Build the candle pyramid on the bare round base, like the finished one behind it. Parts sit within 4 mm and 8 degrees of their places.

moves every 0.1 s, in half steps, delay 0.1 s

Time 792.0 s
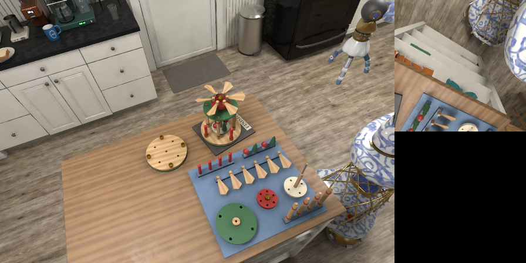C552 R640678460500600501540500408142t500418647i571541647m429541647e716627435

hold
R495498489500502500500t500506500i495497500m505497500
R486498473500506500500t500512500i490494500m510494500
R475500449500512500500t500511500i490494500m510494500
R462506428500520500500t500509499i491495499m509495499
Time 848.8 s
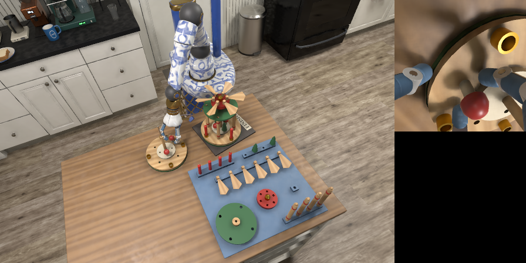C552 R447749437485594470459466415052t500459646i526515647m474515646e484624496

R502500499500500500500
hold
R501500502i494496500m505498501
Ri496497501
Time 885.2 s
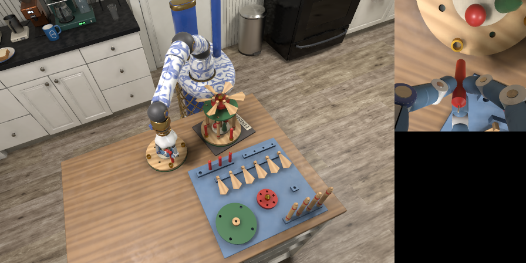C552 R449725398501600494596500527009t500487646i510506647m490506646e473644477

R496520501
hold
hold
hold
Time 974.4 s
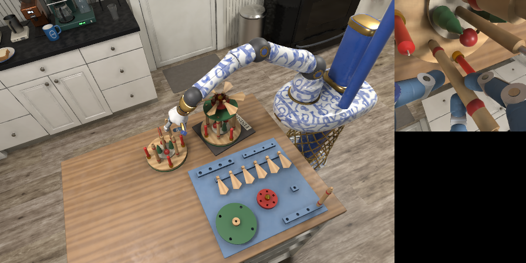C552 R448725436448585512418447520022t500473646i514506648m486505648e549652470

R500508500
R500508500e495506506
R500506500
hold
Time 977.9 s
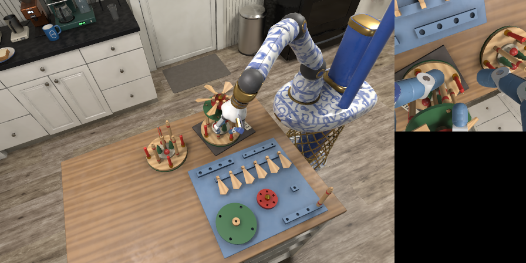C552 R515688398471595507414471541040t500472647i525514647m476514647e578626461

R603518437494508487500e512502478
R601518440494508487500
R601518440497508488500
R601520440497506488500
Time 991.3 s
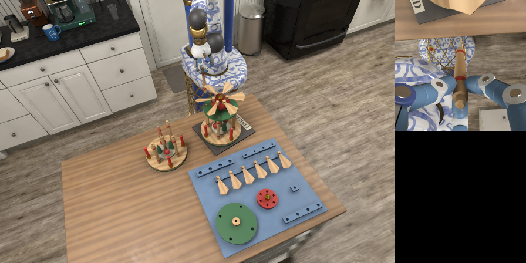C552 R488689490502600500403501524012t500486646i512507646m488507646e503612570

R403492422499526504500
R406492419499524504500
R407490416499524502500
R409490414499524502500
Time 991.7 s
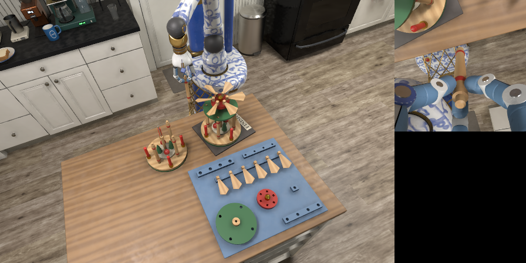C552 R467687474501600500409501542012t500486646i512507646m488507646e503610548

R410492411499524502500
R414494410499524502500
R416494410499522502500
R417494407499522502500
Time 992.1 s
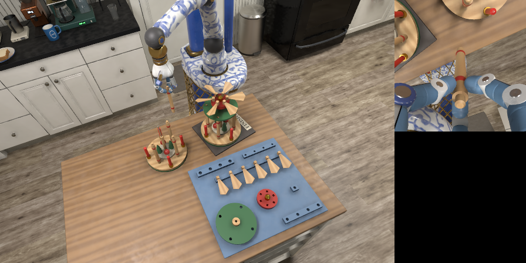C552 R448686456501600501419500558012t500486646i512507646m488507646e498616523

R420500404499520502500
R423512408498520501500
R433544419498518501500
R445574433498516501500
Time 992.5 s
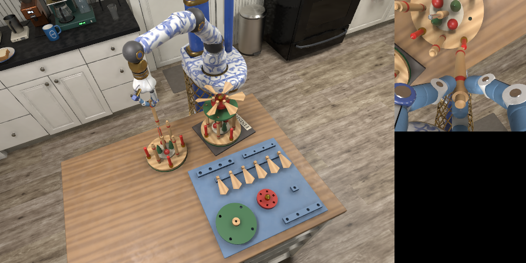C552 R431687437501600501429500570012t500486646i512507646m488507646e485632501

R465594452499516502500
R481598470501514502500
R492578488500508500500
R496554495498504501500
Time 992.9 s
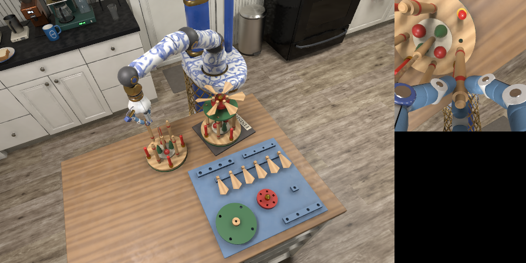C552 R425706429500600501437499577012t500486646i512507646m488507646e477647491

R499526498
hold
hold
hold
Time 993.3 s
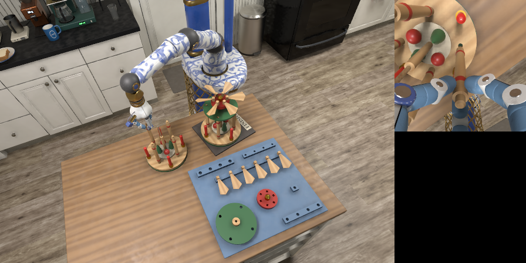C552 R424711429500600500438500578012t500486646i512507646m488507646e478647490

R499500498
R501504496
R500506494
R498508494502500501500
R499510496
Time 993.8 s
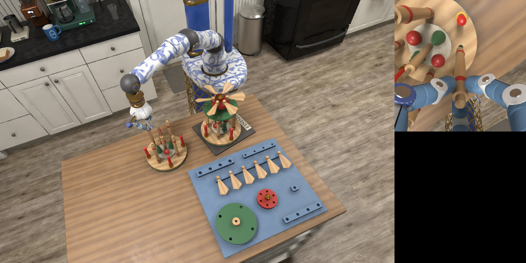C552 R424712428500600500438500578012t500486646i512507646m488507646e477648490

R499510498
R500510500
R500510500
R500510500
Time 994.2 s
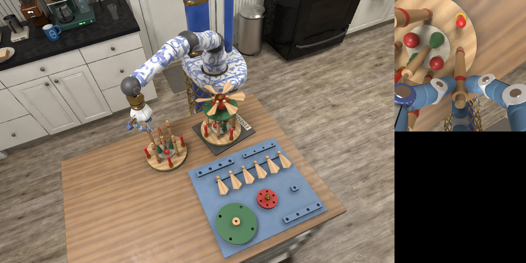C552 R424714427499600501438499578012t500486646i512507646m488507646e477650489

R500510500
R500510500
R500508500
hold
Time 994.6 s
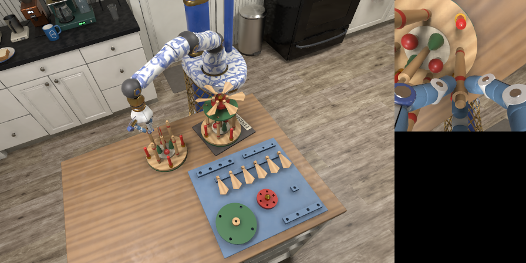C552 R424716427499600501438499578012t500486646i512507646m488507646e477650488

hold
R500500500
hold
Rt500503499i496498498m504498498
R500498500t500499500i499500500m501500500
Ri501500500m499501500
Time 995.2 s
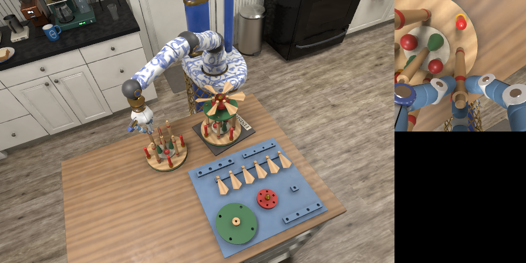C552 R424717427499600501438499578012t500486646i512508646m488507646e477650488

R501496502t500498500i502501500m499501500
R501490502t500498500m498501500
R500480500t500497500i502501500m497501500
R500464500498494501500t500492500i507504500m493504500
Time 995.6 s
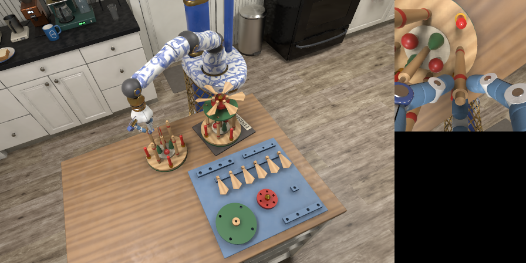C552 R424715427499600501438499578017t500484647i514508646m486508646e478650488

R502446499496486501500t500487500i512507500m488507500
R504430501496478501500t500484500i515508500m486508500
R508424500495470504500
R515424496493466504500m494504500
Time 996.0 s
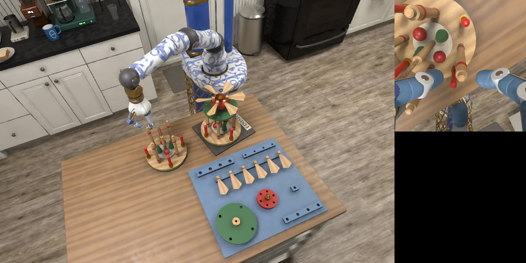C552 R425701427498600498426500567048t500467647i527516646m472516646e478646491

R526428490495466504500
R541448484495468504500
R558482477495468504500
R558508479495474504500
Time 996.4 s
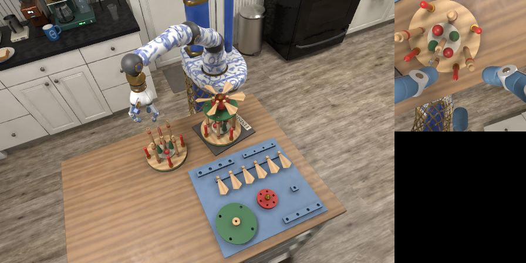C552 R431691424496600493413500550054t500465647i530517647m470517646e480642493

R541522484497482503500
R521522492499490502500
hold
R502502499
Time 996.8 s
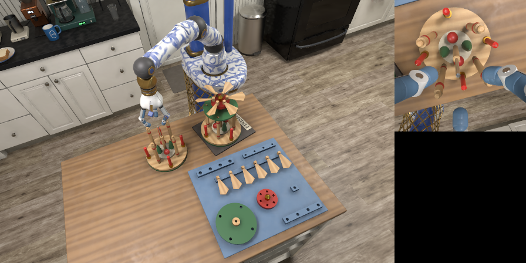C552 R439694421495599491408499539054t500465647i530517646m470517646e487638495

hold
hold
R500484500
R500468500
R501450502
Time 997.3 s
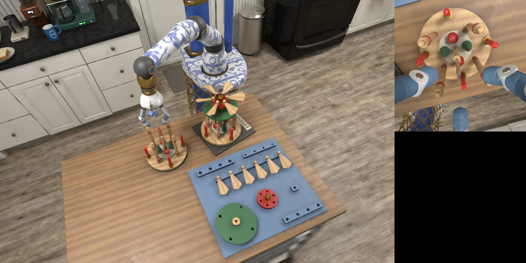C552 R439692421495599491408499539054t500465647i530517646m470517646e487638495

R501438502
R500446500
R498462501
R500480500
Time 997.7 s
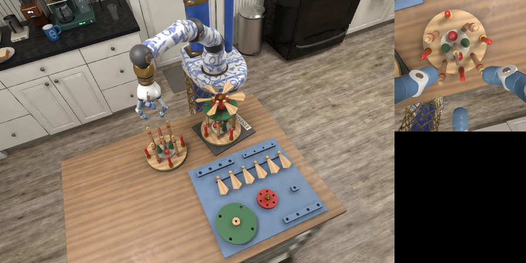C552 R439681421495599491408499539054t500465647i530517646m470517646e484640494

hold
hold
hold
B500501498
B499505493
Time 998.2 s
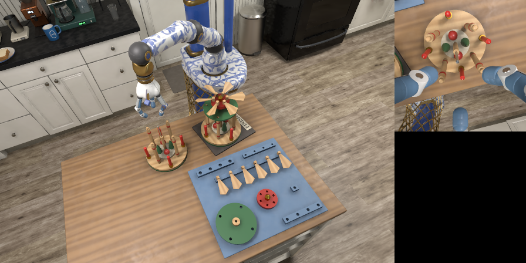C552 R439679421495599491408499539054t500465647i530517646m470517646e483641493

B497512486
B495518479
B494524471
B493529464
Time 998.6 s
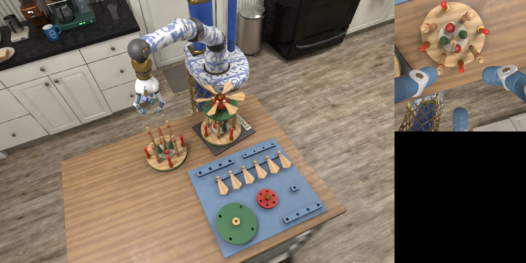C552 R437679428494599491410499544054t500465647i530517646m470517646e484641497

B493535458
B492539453
B491543448
B490546444
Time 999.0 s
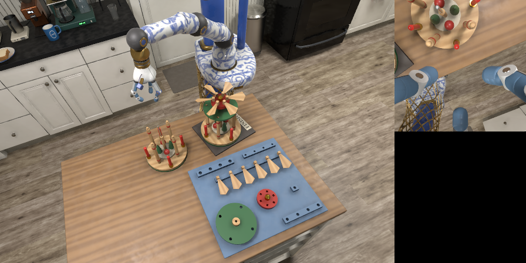C552 R432679446493599492417499555054t500465647i530517646m470517646e488641507

B490549441
B490551439
B490552437
B490553436
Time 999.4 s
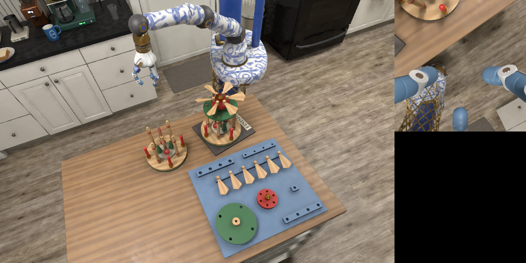C552 R430679471492599493428499569054t500465647i530517646m470517646e495641522

B489552437
B489551439
B490549441
B491547443
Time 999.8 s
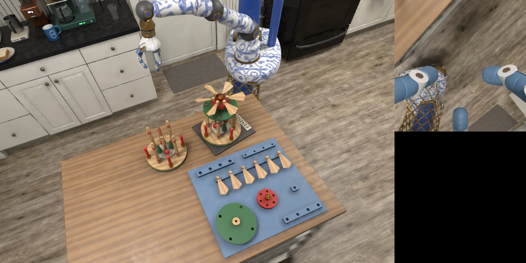C552 R433679498491599495442499581054t500465647i530517646m470517646e506641536

B491543448
B492539453
B492534458
B493529464
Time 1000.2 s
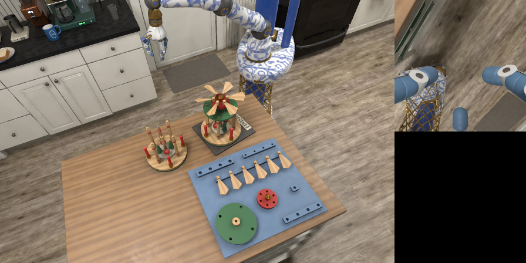C552 R438679519490599496455499589054t500465647i530517646m470517646e517641546

B494524471
B496519478
B497512485
B499506493
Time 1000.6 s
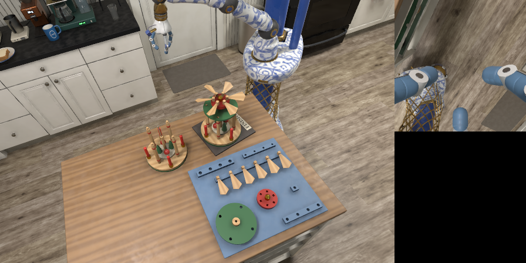C552 R443679530490599497462499593054t500465647i530517646m470517646e524641551

B500503497
B502505497
B504511494
B507517490
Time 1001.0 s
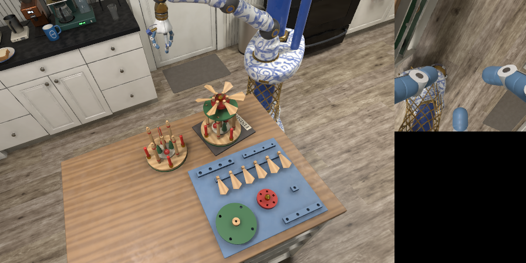C552 R444679531490599497463499593054t500465647i530517646m470517646e526641551

B509523487
B511528484
B512533481
B514537478
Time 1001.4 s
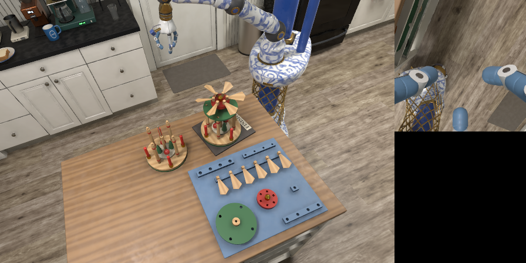C552 R449679529490599498467499595054t500465647i530517646m470517646e531641546

B517541476
B519546473
B520550471
B521554468
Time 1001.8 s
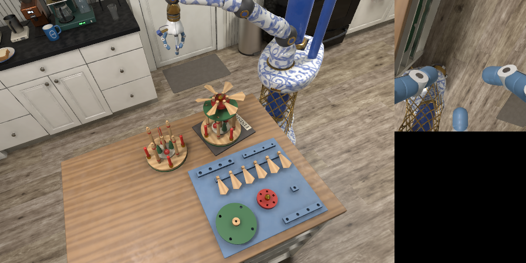C552 R459680526490599498475499597054t500465647i530517646m470517646e542641537

B523557467
B524560465
B526562463
B527564462
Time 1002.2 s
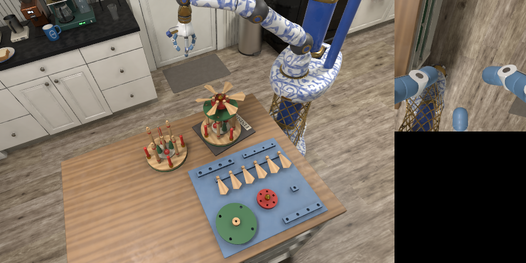C552 R472679521490599499485499599054t500465647i530517646m470517646e555641524

B527566461
B528568460
B528569460
B529569460
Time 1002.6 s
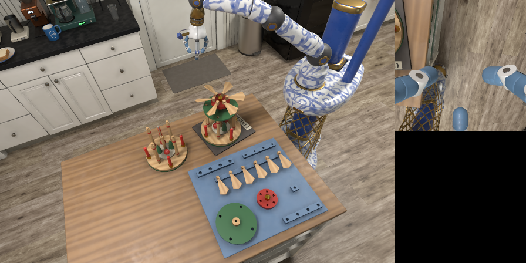C552 R486679513489599501496499600054t500465647i530517646m470517646e568641506

B529569459
B529569459
B528569460
B527567461
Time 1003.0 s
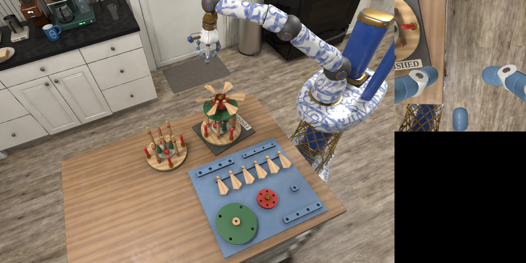C552 R499679502490599502508499600054t500465647i530517646m470517646e580641486

B527566461
B526564462
B525561464
B523558466
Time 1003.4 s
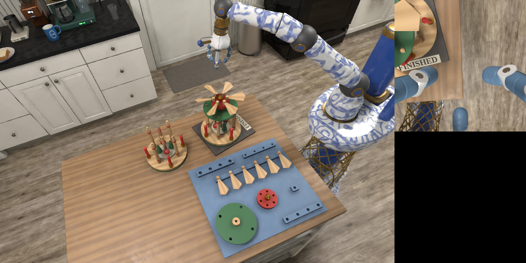C552 R511679492490599503520499598054t500465647i530517646m470517646e590641466

B522555468
B521552470
B520548472
B518544474
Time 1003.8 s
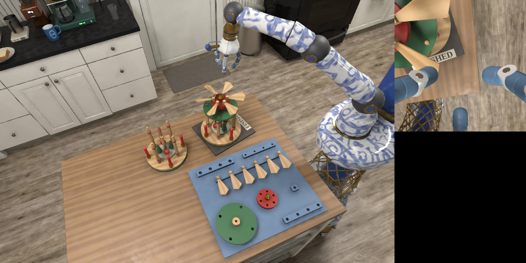C552 R519679482490599504529499596054t500465647i530517646m470517646e595641448

B515540476
B513535479
B512530483
B510525486
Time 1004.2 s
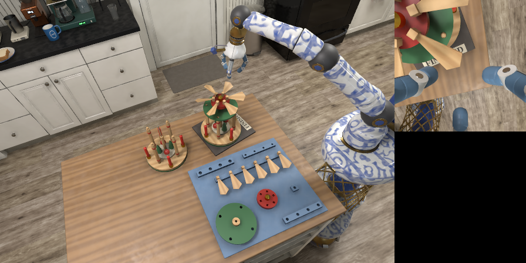C552 R525679474491599505536499593054t500465647i530517646m470517646e599641432

B508520488
B505514491
B503509495
hold
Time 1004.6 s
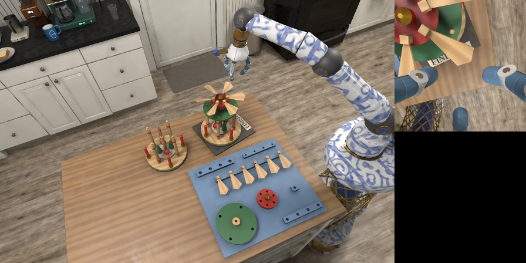C552 R527679471491599505539499592054t500465647i530517646m470517646e600641427

hold
hold
hold
hold
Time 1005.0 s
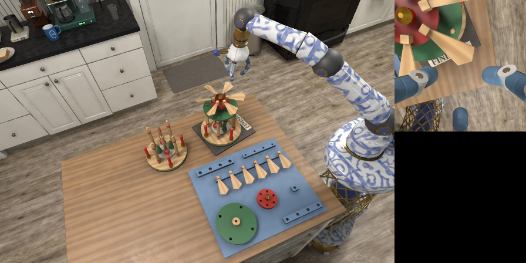C552 R527679471491599505539499592054t500465647i530517646m470517646e600641427

hold
hold
R499490484500496500500
R498484463500492500500
R495488433499486498500
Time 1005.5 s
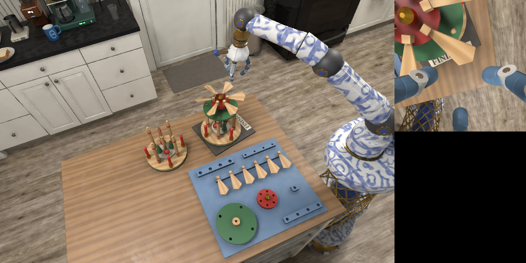C552 R527679469491599505538499593054t500465647i530517646m470517646e600640427

R492496409499480498500
R492504392499476498500
R494510385499472498500
R491516384499468498500
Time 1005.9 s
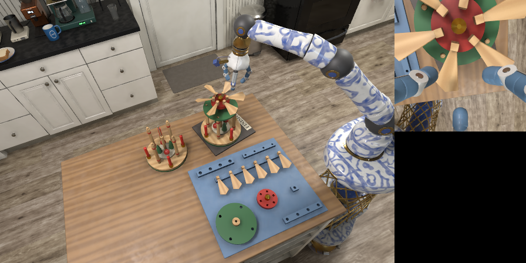C552 R525678451491600503525499597054t500465647i530517646m470517646e603634416

R491518384499466498500
R492518386499466498500
R492520386499466498500
R491520388500464500500
